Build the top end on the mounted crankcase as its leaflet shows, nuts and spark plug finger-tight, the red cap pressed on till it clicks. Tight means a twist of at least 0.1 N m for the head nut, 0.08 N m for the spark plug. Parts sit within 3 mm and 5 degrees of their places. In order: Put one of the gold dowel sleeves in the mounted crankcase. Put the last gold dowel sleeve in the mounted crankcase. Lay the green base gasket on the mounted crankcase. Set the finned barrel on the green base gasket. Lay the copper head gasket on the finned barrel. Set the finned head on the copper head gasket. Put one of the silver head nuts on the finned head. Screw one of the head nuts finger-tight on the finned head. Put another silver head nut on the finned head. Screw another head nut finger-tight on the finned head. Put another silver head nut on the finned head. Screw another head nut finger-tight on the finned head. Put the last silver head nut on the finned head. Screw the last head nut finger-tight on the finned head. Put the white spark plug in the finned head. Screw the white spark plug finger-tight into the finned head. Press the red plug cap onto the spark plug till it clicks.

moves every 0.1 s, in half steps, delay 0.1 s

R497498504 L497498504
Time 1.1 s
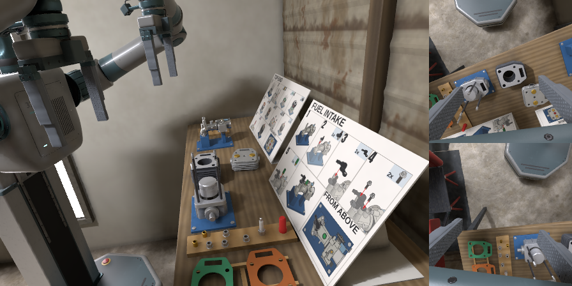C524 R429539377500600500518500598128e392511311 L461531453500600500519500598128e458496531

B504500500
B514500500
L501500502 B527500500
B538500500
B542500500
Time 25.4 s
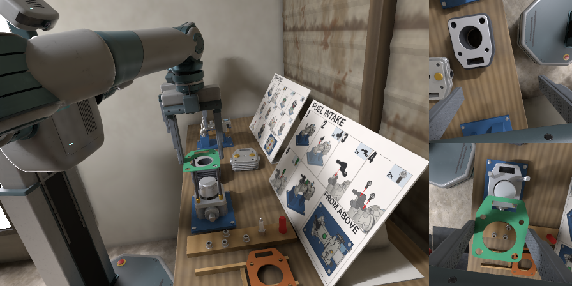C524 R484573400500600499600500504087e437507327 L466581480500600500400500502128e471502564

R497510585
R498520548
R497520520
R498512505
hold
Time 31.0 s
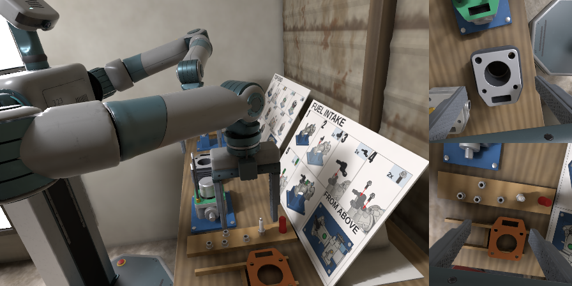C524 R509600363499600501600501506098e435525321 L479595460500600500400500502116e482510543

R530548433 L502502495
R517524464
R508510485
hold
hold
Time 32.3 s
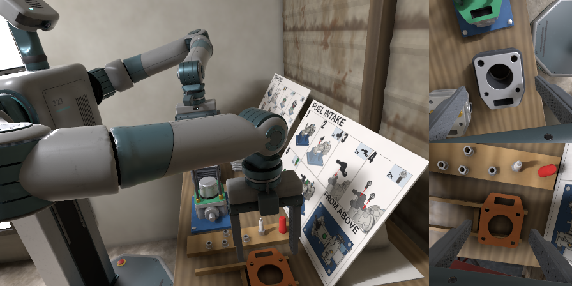C524 R514609352500600500600500506098e435530320 L480596458500600500400500502116e482511542

hold
L499522503e504512495
L499546503e508524494
L497570504
L496580502
L497576504
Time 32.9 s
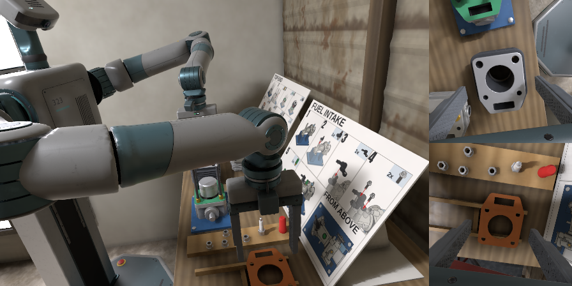C524 R514608353500600500600500506098e436530320 L480602459500600500400500502116e483514541

L498562501
L498538501
L498518501
hold
hold
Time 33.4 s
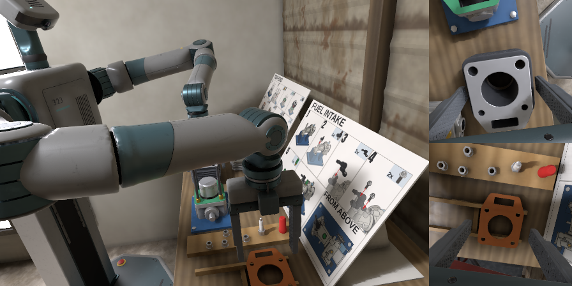C524 R514609353500600500600500506098e436530320 L480613459500600500400500502116e485521540

hold
L498500501500500500460
L498500501500500500460
L498500501500500500460
L498494501500500500490
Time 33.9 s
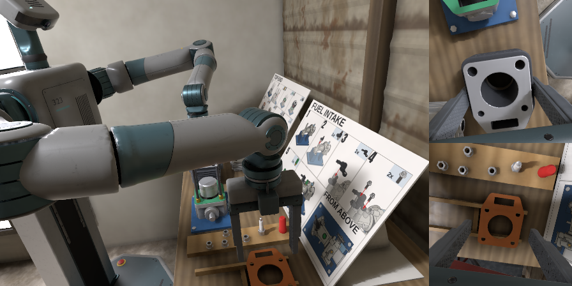C524 R514609353500600500600500506098e436530320 L480614459500600500400500502100e485521540

L498474501500500500490
L498444501500500500490
L498394501499498498500e486432507
L497352499499496498500
L496320497
L499312489500496500500
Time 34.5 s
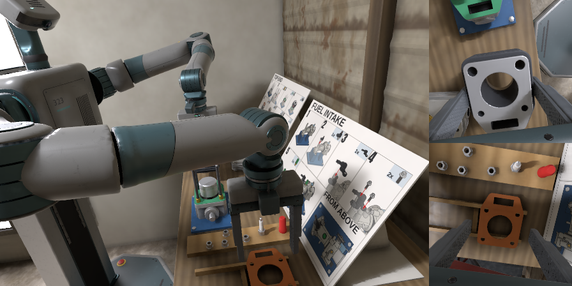C524 R514609353499600500600501506098e435530320 L480599459500600500400500501100e483514541

L500320466500496500500e476406476
L503340436499494498500e484414443
L505372396499494498500e493430400
L508406363e501450367
L508442341499496498500e504472343
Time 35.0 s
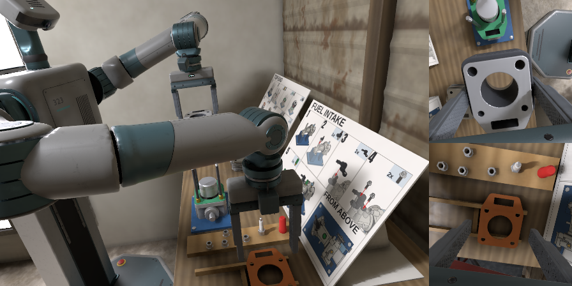C524 R514608353500600500600500506098e435530320 L481568448500600500400500497100e479495535

L510468335499496498500e502488337
L507488352497496499500e498500352
L505500378497496499500e496510378
L503516422e499518420
L501526459e503524453
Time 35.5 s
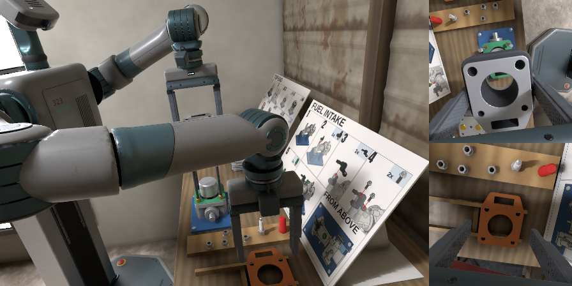C524 R514609352500600500600500506098e435530320 L483564418499600501400499495100e480492505

L500522487e505520479
L500510500e504514491
Le503506496
hold
L496492502
hold
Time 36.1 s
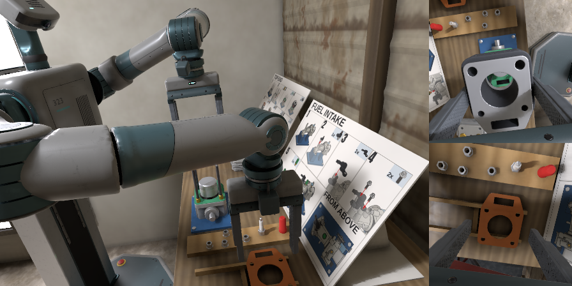C524 R514609353500600500600500506098e435530320 L484568414500600500400500494100e480495500

hold
hold
L496490506
hold
hold
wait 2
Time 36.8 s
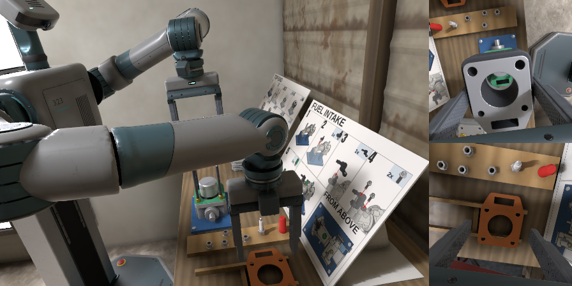C524 R514609352500600500600500506098e435530320 L483568414500600500400500494100e480495500

L496496502
L496502502
L496508502
L497514504
L497530504
L497548504
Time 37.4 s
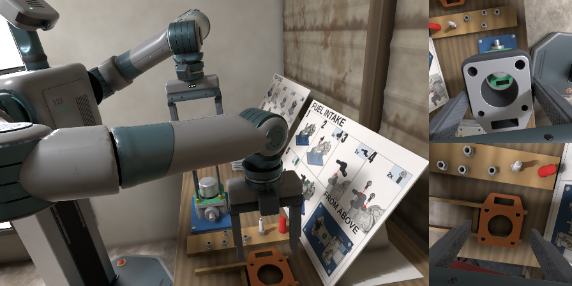C524 R514609352500600500600500506098e435530320 L483571414500600500400500494100e481496500

L497564504
L497572504e512542489
L497572504e512544489
L496564502e511540490
L497560504e511542490
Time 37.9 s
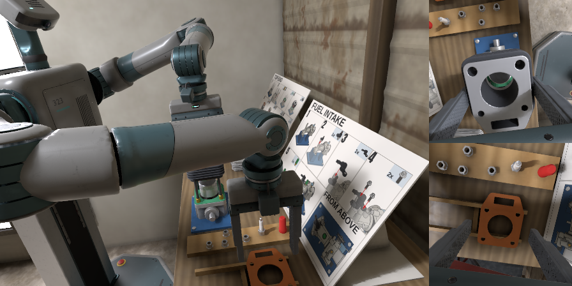C524 R514609352500600500600500506098e435530320 L483584414500600500400500494100e483503499

R496500502 L496554502e509538491
R496524502 L497548504e507532492
R497552504 L497536504e505526493
R499566503 L497526504e504522495
R499564503499502498500 L497520504e504520494
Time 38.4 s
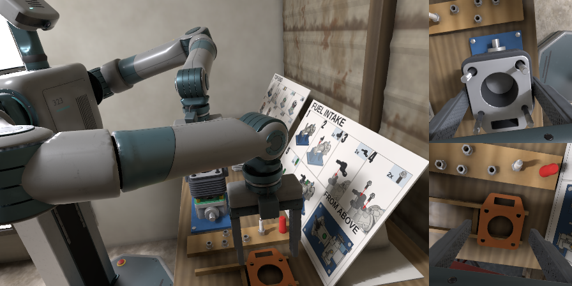C524 R514612352499600500600501506098e436531320 L483597414500600500400500494100e485510498

R499542503 L497510504e502512495
Le501506497
hold
R496498502
hold
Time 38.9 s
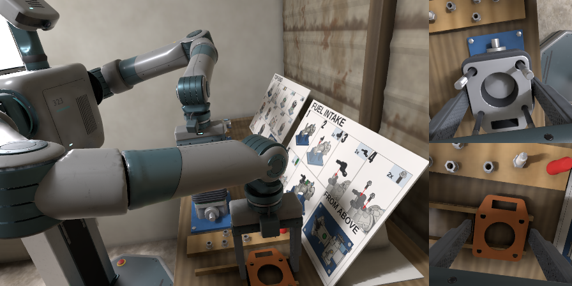C524 R514621352500600500600500505098e436536321 L483601414500600500400500494100e485512497

hold
R497498504500498500460 L496498502500500500526
R497498504500498500460 L496492502
R497498504500500500460 L497474504
R499492503500500500490 L500448504
R499470503500500500490 L501422515
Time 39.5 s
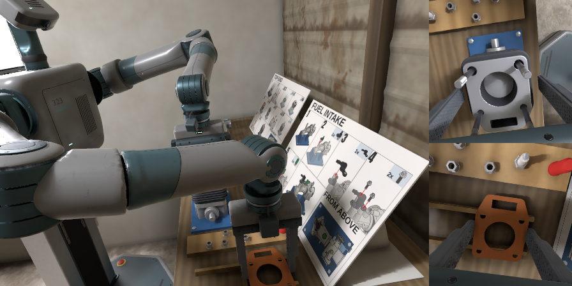C524 R514621353500600500600500506088e436536321 L483600414500600500400500494126e485511497

R499440503500500500490 L501412533500502500500
R497394504 L503438571500506500500
R494356510 L508476606500508500500e504484599
R488336524 L514514641500510500500e507506631
R479332542 L523534659500510500500e504520647
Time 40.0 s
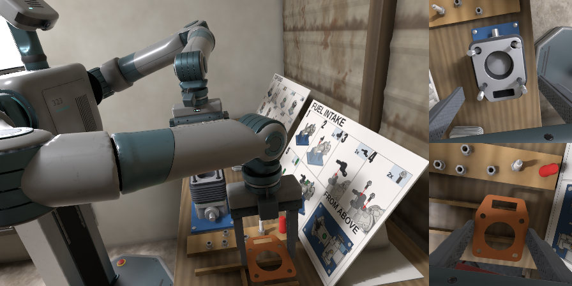C524 R514608353500600500600500506088e435530320 L484587423500600500400500497126e484504507

R464346570 L540544664501512502500e499534651
R451366597 L559548659501512502500e493544648
R440398623 L583548648501512502500e488546630
R431428641 L603548634502512499500
R426458653 L614546621502510499500
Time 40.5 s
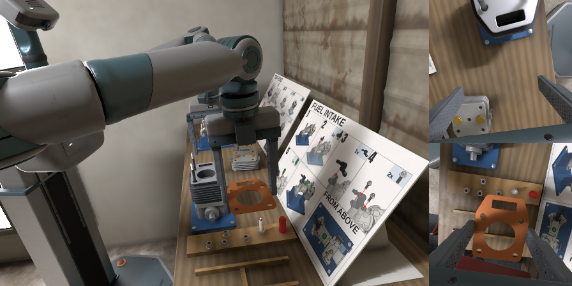C524 R507578367501600500600499506088e434514322 L493595454500600499400500505126e483510538

R422478659e531472543 L615542605502510499500
R421490662e538474552 L594532582502508499500
R421494660e545478560 L569522559
R426498644e543480561 L537510533
R437500622 L517504516
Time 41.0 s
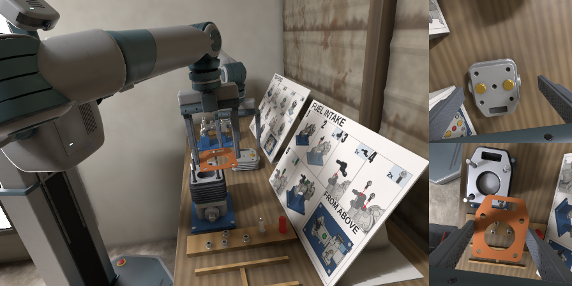C524 R492573398501600499600499506088e440507330 L513604475499600500401499512126e481518551

R455512584
R474522550
R487522523
hold
hold
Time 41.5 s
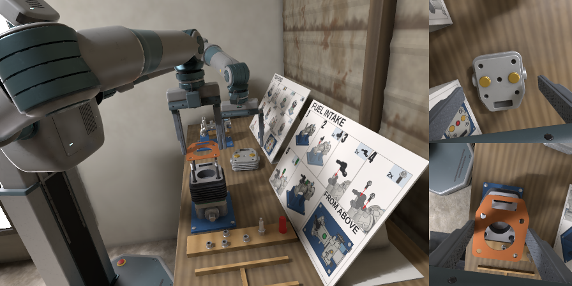C524 R483576414500600499600500506088e445506338 L516604477500600500401500512126e480518552

L497496499
hold
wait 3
R498498496 L498496496
hold
L498496496
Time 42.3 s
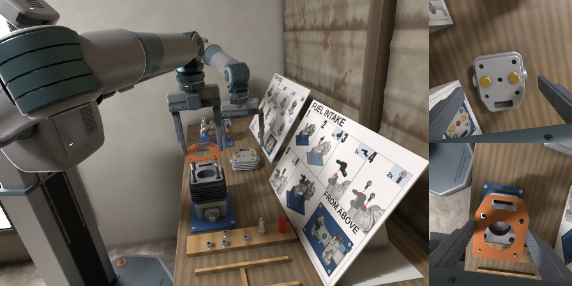C524 R483576415500600500600500506088e445506338 L516604476500600500401500512126e480518552

R496498497
hold
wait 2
R498502501
R498506501
R498512501
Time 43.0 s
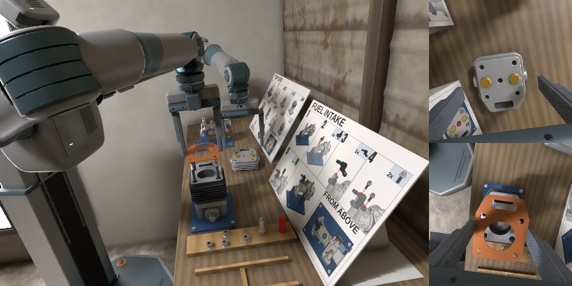C524 R483576414500600500600500506088e445506338 L516604476500600500401500512126e481518552

R497516499502500499500 L497502499
R497526499 L499522498
R497536499 L499546498500502500500
R497548499 L500570500
R499556498 L498582501e510544488
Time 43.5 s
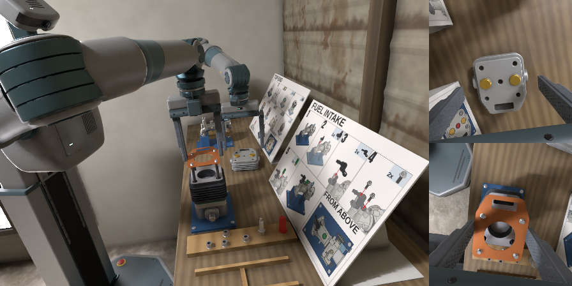C524 R483581414500600500600500506088e446509337 L516607476500600500401500512126e481520551

R497556499 L498576501
R497548499 L496564500
R496530500 L497538499499500498500
hold
L498504501
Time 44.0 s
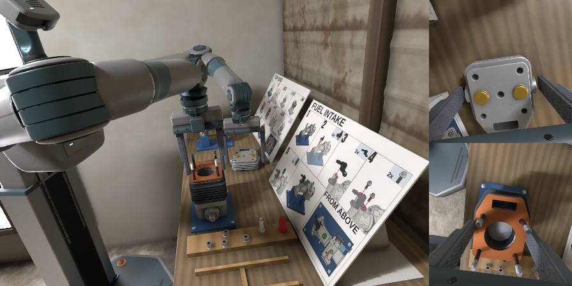C524 R483591414500600500600500506088e447515337 L516621476500600500401500513126e482527550

hold
hold
L497498499
R497498499500500500514 L497498499500500500460
R497496499500500500511 L497500499500500500460
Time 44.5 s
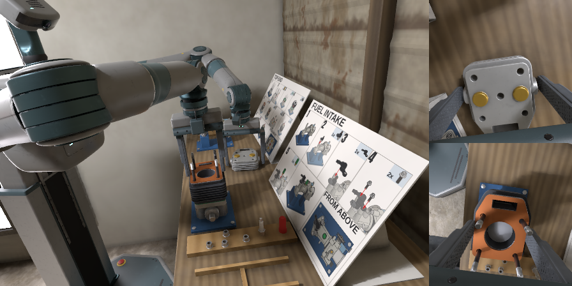C524 R483592414500600501600500506089e447516337 L516622476500600500401500512126e482528550

R497484499 L497500499500500500460
R500466500 L497498499500500500490
R500432500e494460505 L497492499500500500490
R499396498500502500500e488440508 L497478499500500500490
R508382485500508500500 L495456494
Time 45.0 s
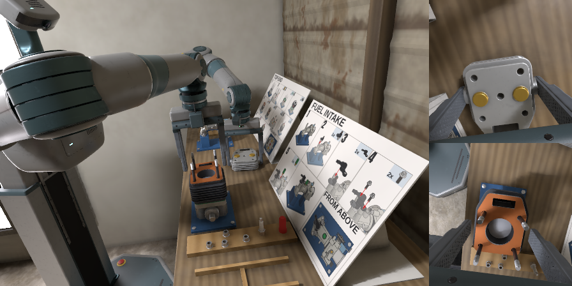C524 R484586414500600501600500506099e446513337 L516622476500600500401500512112e482528550

R524392463500516500500 L492424484500498500500
R541438436500522500500 L481404467499496498500
R557496414500528500500 L470394446500496500500
R569548402500530500500 L462400430502494499500e507442449
R574578394498532501500 L458404418e509444439
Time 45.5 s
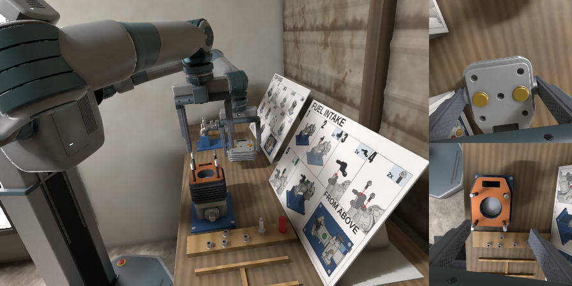C524 R491572405500600501600500493099e442505334 L513608471500600499401500511112e482521549

R577590391497534499500 L455408417500494500500e508446433
R576592394499534498500 L454410416500494500500e506450434
R573590397499534498500 L452410416500494500500e505452430
R570584401499530498500 L452410416500494500500e501448428
R558574416499524498500 L452410416500494500500e498448427
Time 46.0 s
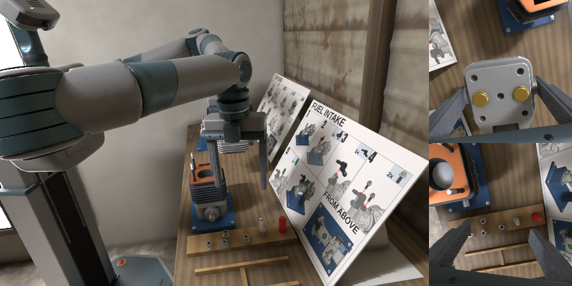C524 R507590384499600501595501470099e441516329 L505591454500600500400500506112e484510537

R544554437499516498500 L452410416500492500500e496450426
R527534461498510496500 L452410416e492450423
L452410419499494498500e489450422
L453410418499494498500e487450421
L453410418500494500500e484452421
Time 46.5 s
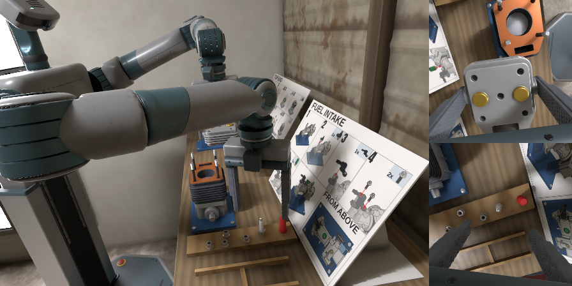C524 R515599373500600500592501461099e442523328 L496574436500600500400500502112e483499522

L452414415500494500500e481456415
R499498503500500500500 L450422411500494500500e477460413
L451452413499494498500e480474413
L454498420499494498500e489498418
L463538438500494500500e500522435
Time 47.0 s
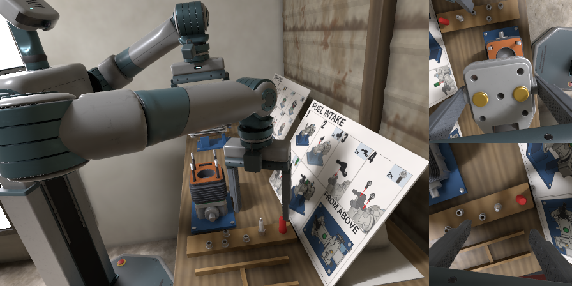C524 R515599373500600500592500460099e442523329 L487560418500600500400500497112e479490505

L476564463e508536455
L487564484e510536477
L494550496498498501500e511528490
L496528502
L496508502
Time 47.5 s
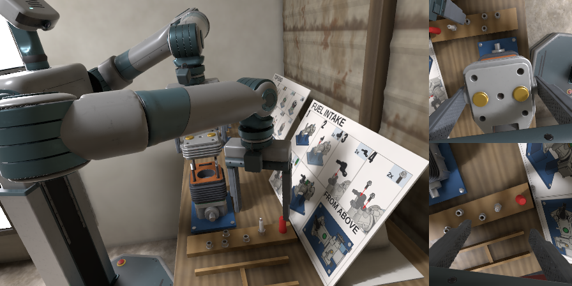C524 R515599373500600500592500461099e442523329 L484573411500600500400500495112e480495497

hold
hold
hold
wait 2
R497496504 L496492506
R496496506
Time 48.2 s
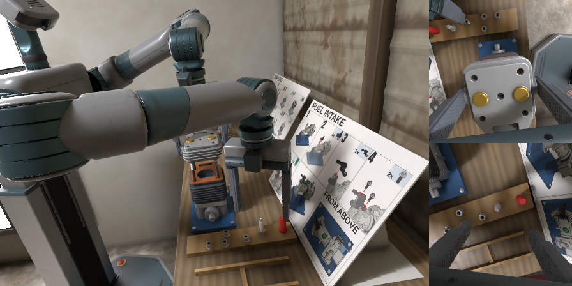C524 R515599373500600500592500460099e442523329 L484574411500600499400500494112e480496497

L496492506
hold
R497496504
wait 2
L497498504
L497504504501500497500
L497510504
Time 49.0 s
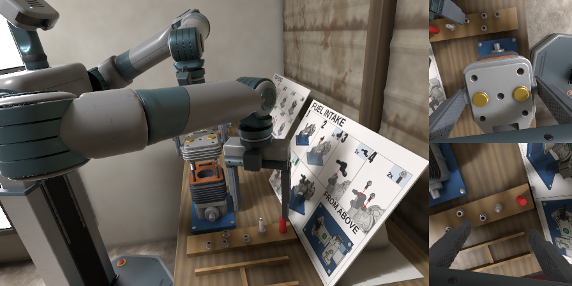C524 R515599373500600500592500461099e442523329 L483574412500600499400500494112e480496497

L499514503
L499526503500500500500
L499538503
L497550504
L497554504
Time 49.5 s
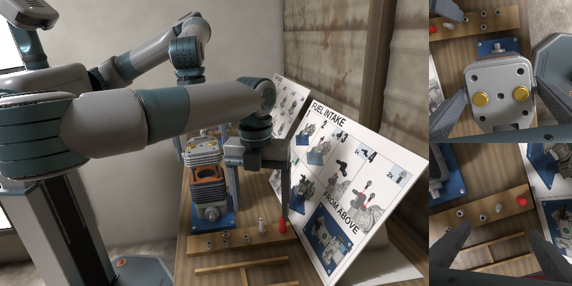C524 R515599373500600500592500460099e442523329 L484581412500600500400500494112e482500496

L496546502
L496534502
L496516502
hold
L497496504
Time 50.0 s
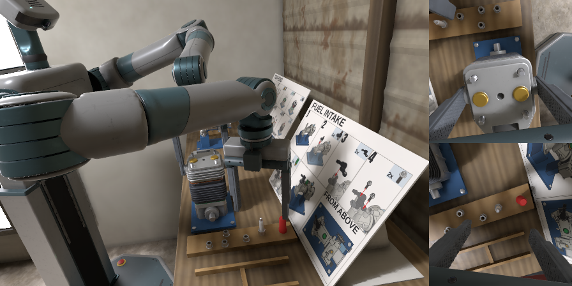C524 R515599373500600500592500461099e442523329 L484589412500600500400500494112e483504496

hold
hold
R496500505500500500460 L497500504500500500514
R491502505500500500460 L497496504
R485506506500500500460 L497476504
R479512507500500500460 L498452505
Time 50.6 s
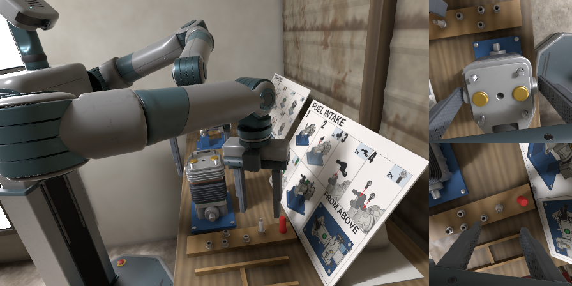C524 R514599374500600500592500460059e442523329 L483589412500600500400500494126e483504496

R471518510500500500464 L501416511
R465522511 L503396528e485446528
R463522512 L510406562e490450564
R465522511 L517432599e497464594
R472518512 L526464633e502486627
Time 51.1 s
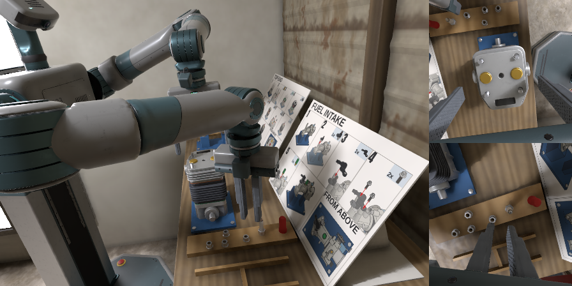C524 R509604375500600500592500460022e440524326 L484573417501600500400500494126e481496500

R479514511 L530486653e502500643
R486508507 L531498664e497510652
R488504504 L530500667e489514654
L532500666e480518654
R494500501 L531500664e473524649
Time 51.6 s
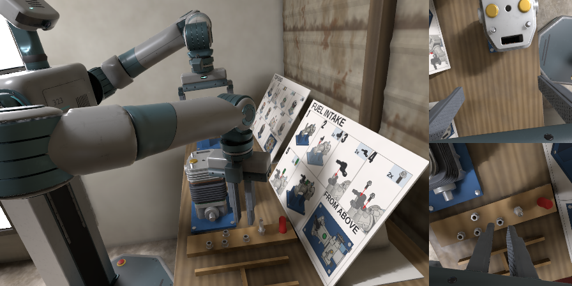C524 R505606376500600500592500461022e439526324 L490571448500600499400500494126e480494530

L530502658e466524639
L526502646
L520500618
L514500583
L506498546
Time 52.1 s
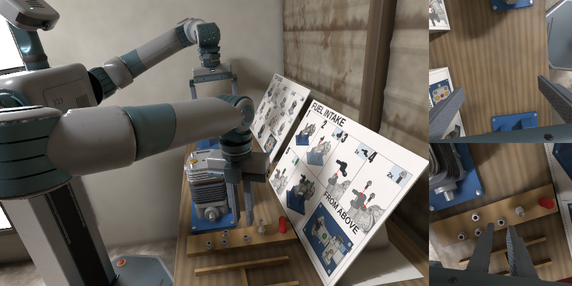C524 R505607376500600500592500460022e438526324 L496571477500600499400500494126e472499558

hold
hold
hold
hold
hold
hold
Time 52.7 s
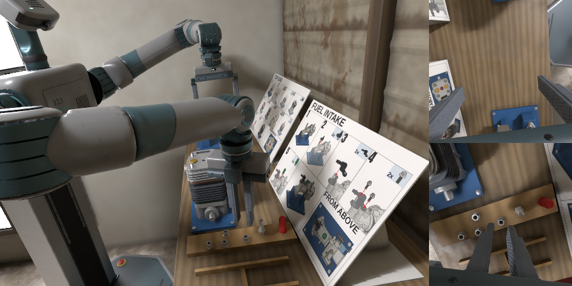C524 R505607376500600500592500460022e438526324 L496571481500600500400500494126e470500563

L499500498
R499498498 L498500496
hold
hold
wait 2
R497514499
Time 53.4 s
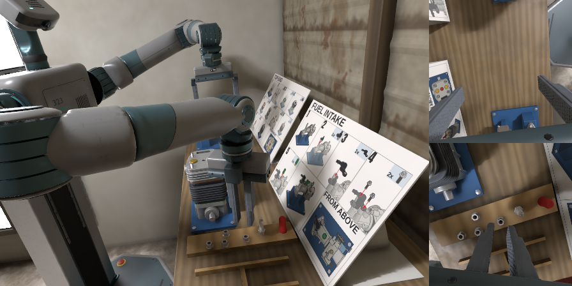C524 R505607376500600500592500460022e438526324 L496571481500600500400500494126e471500562

R497530499
R497552499500498500500
R498564501
R498560501499498498500
R498546501e509518509
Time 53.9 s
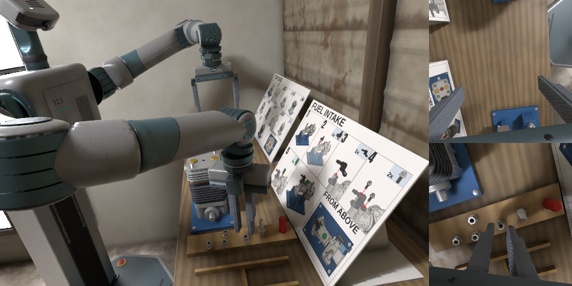C524 R505615376500600500592501461022e439530324 L496571481500600500400500494126e471500562

R498526501e509510509
hold
R498500501500500500500
hold
R497498499
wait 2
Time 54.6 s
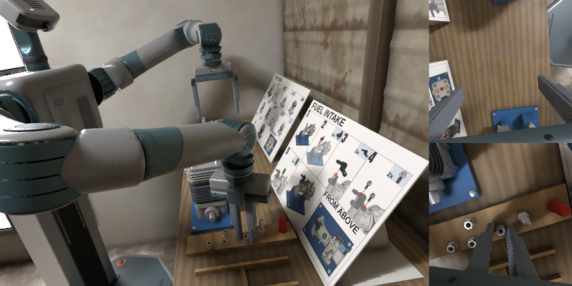C524 R505620376500600500592500461022e440532325 L496571481500600500400500494126e470500562

R498500501500500500478 L498498501
R498500501
hold
R498492501500498500500
R496472502500484500500
R495442503500464500500
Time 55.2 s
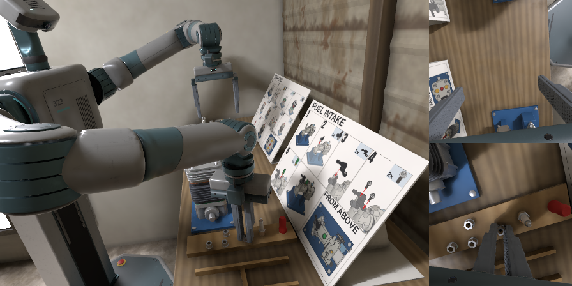C524 R505620376500600500592500462012e440532325 L496571481500600500400500494126e470500562

R488406511499426498500
R476382519500390500500
R464374534500364500500
R451382545498352501500e495444503
R443394554498348501500e496446505
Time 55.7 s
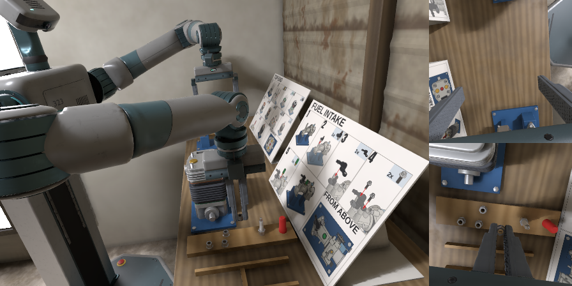C524 R502602379501600500599499514012e437524323 L496571481500600500400500494126e470500562

R438402559498346501500
R435406561499346503500
R434408563499346503500
R432408564499348503500
R431412567500350500500e508466520
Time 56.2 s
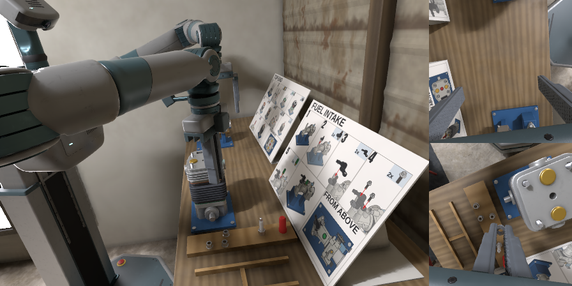C524 R490582390500600500535500594012e436514324 L496571481500600500400500494126e471500562

R430436565500356500500e510474520
R435466561500368500500
R452504543498398501500
R473528525499430503500
R488530511501462502500
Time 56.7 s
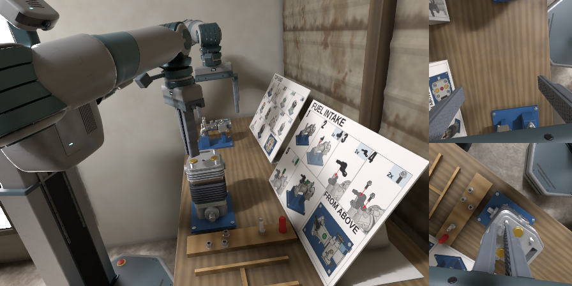C524 R477571402501600500443501582012e438510327 L496571481500600500400500494126e471500562

hold
hold
R497500499
hold
hold
